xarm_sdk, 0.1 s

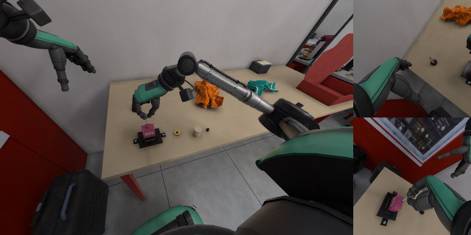R 447 -88 153, 12 10 -99, 25 96 12, 3, tips 15 37 124, 23 53 125, 6 58 126, -11 43 56, -22 42 51. L 585 76 256, 0 0 -100, -82 57 0, 96, tips 15 12 123, 21 -106 124, 4 -106 125, -13 -107 122, -28 -104 102. Camera 139 -38 459, 60 -34 -72, -44 -90 6
right.set_servo_cartesian([447.1, -88.1, 153.5, 172.8, 5.0, 164.8])
right.set_gripper_position(28)
right.move_thumb(15.2, 37.4, 124.0)
right.move_index(23.4, 53.0, 124.8)
right.move_middle(6.2, 58.0, 126.2)
right.move_ring(-10.5, 42.8, 56.2)
right.move_little(-21.8, 41.6, 51.0)
left.set_servo_cartesian([585.4, 75.7, 256.4, 179.9, 0.3, -124.9])
left.set_gripper_position(850)
left.move_thumb(15.1, 12.0, 123.1)
left.move_index(21.1, -105.7, 124.2)
left.move_middle(4.0, -106.2, 125.3)
left.move_ring(-12.5, -106.9, 121.6)
left.move_little(-28.1, -104.4, 102.2)

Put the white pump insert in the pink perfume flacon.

right.set_servo_cartesian([446.6, -88.0, 130.1, 172.7, 5.0, 164.8])
right.set_gripper_position(0)
right.move_thumb(16.2, 47.4, 120.9)
right.move_index(22.9, 49.8, 123.5)
right.move_middle(5.5, 47.5, 120.7)
right.move_ring(-10.7, 43.1, 56.1)
right.move_little(-21.4, 41.6, 51.0)
left.set_servo_cartesian([585.3, 75.5, 256.7, 180.0, 0.3, -124.9])
